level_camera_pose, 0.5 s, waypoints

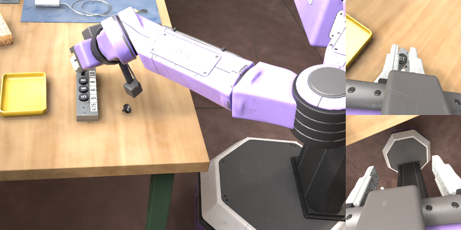R 105 380 1001, 0 100 0, 2 0 100, 94. L -123 568 787, -44 69 57, 79 -1 62, 18. Camera 616, 7 66 75, 99 -10 0
R526595500500600500502500600094 L469642447456569557579499562018

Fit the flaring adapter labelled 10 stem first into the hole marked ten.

L469644447456569557579499562000
